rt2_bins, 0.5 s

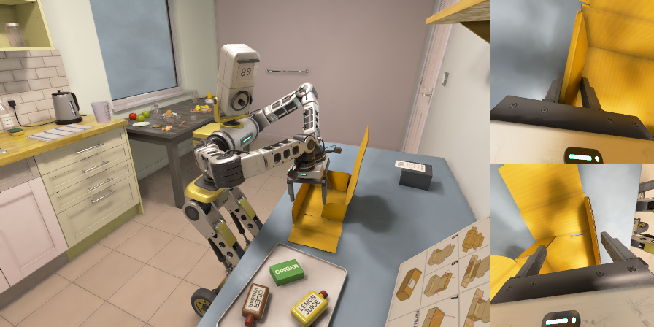R 432 -175 928, 16 0 -99, -99 0 -16, 103. L 472 68 878, 43 11 -90, 4 -99 -10, 33. Base. Camera 584 -982 1434, -40 82 -42, 90 43 -2

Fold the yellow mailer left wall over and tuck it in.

0 128 128 128 128 128 128 17 128 127 118 128 128 128 181 128 128 128
